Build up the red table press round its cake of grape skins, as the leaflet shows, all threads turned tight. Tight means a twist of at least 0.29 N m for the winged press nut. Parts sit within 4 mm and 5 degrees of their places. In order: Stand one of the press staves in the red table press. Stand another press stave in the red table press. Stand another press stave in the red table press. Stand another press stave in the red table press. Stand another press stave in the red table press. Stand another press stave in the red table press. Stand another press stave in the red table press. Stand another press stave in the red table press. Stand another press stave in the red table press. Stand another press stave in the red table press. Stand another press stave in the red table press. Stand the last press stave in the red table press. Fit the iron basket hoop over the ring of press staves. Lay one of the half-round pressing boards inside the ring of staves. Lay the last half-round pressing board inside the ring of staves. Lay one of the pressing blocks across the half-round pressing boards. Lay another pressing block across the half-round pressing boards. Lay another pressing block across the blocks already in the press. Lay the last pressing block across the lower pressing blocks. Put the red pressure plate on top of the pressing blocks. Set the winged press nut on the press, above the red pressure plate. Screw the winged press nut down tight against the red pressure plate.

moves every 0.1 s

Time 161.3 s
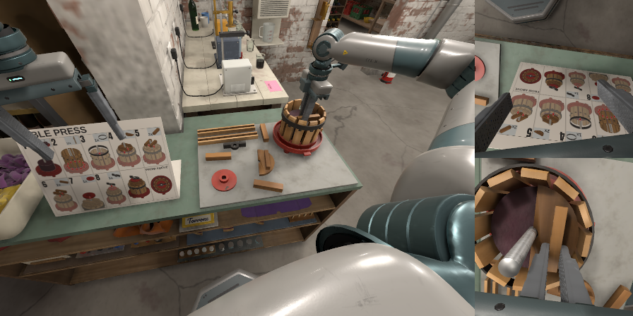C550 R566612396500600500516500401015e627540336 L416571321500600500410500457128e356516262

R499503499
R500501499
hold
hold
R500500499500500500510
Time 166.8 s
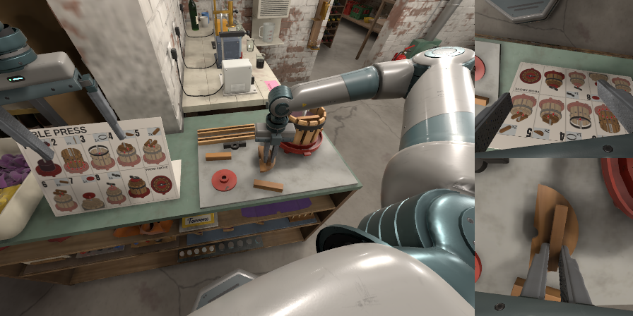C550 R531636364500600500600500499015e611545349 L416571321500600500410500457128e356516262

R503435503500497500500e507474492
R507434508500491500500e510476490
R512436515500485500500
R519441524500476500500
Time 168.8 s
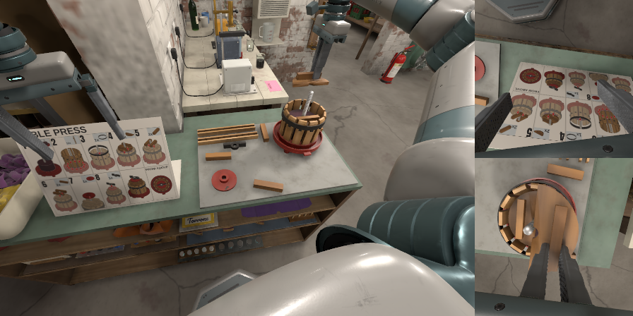C550 R573581418500600499485501599015e614530346 L416571321500600500410500457128e356516262

R501557499e506521500
R499545498e504514499
R499531498501500500500
R499516499
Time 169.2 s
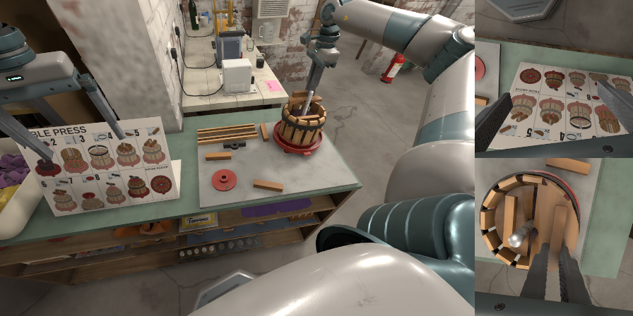C550 R573598419500600500484500599015e616536345 L416571321500600500410500457128e356516261

hold
R499501498
hold
hold
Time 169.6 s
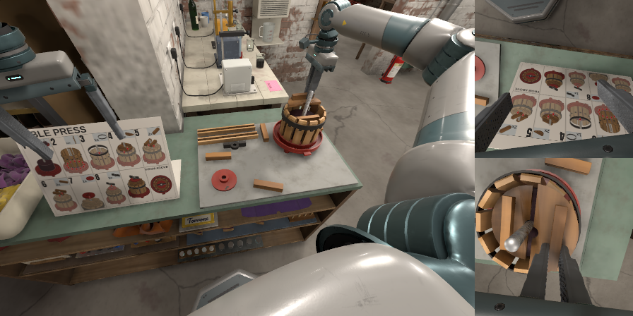C550 R573600419500600500484500599015e616536345 L416570321500600500410500457128e356516262

hold
R500498498
R500498495
R501499493
R501500492
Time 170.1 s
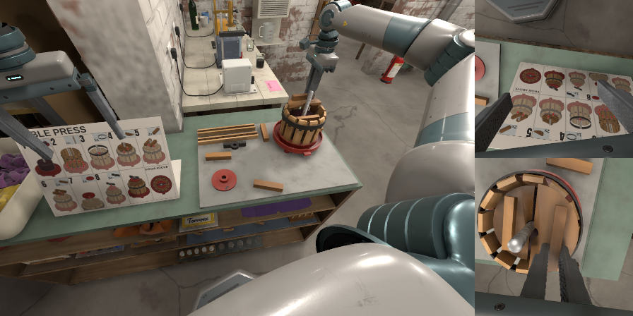C550 R573600417500600500484500599015e617536344 L416571321500600500410500457128e356516262

R501502492
R501503493
R501504495
R500505497
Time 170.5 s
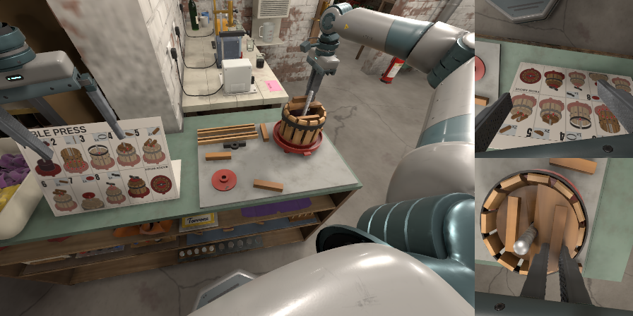C550 R574602416500600500484500599015e619537343 L416570321500600500410500457128e356516262

R500505498
R499505498
R500505498
R500506498
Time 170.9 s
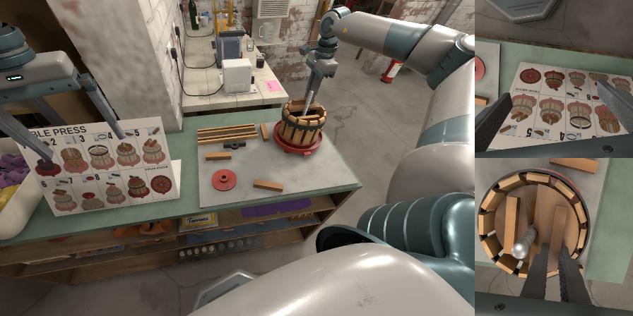C550 R574604416500600500484500599015e619538343 L416571321500600500410500457128e356516262

R500506499
R499506499
R499506499
R499505498
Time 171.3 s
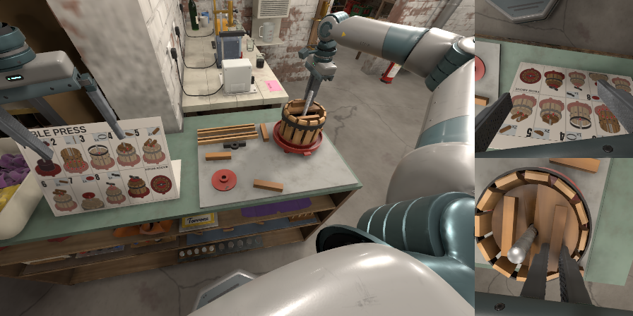C550 R574607416500600500484500599015e619539343 L416571321500600500410500457128e356516262

R500505498
R500505498
R500506498
R499506499
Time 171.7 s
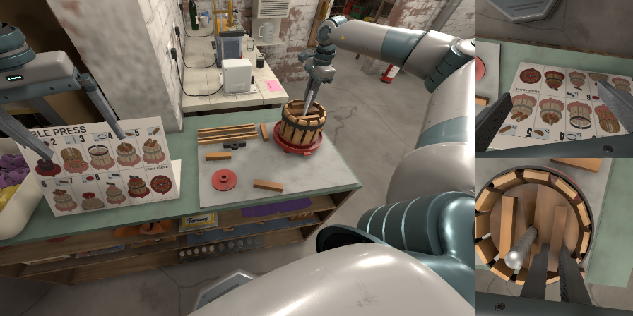C550 R574609416500600500484500599015e619540343 L416571321500600500410500457128e356516262

R499506499
R499506499
R500505498
R500505498
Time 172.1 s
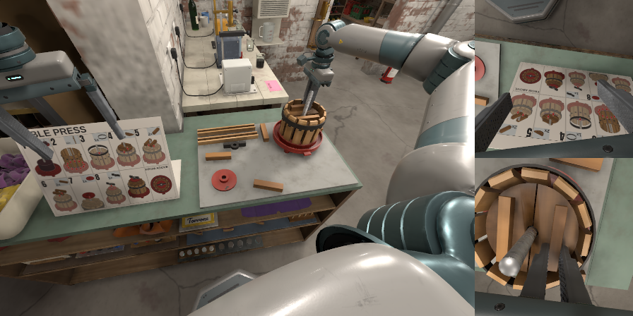C550 R574612416500600500484500599015e619541343 L416571321500600500410500457128e356516262

R500504498
hold
hold
hold
R499499499500499500510
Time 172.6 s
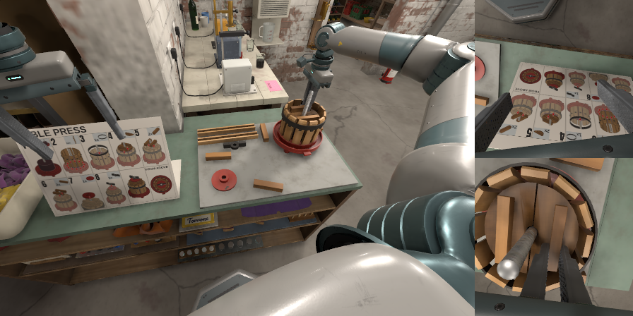C550 R574613416500600500484500599015e619541343 L416571321500600500410500457128e356516262

R499499499500499500508
hold
R500499498
R500493498
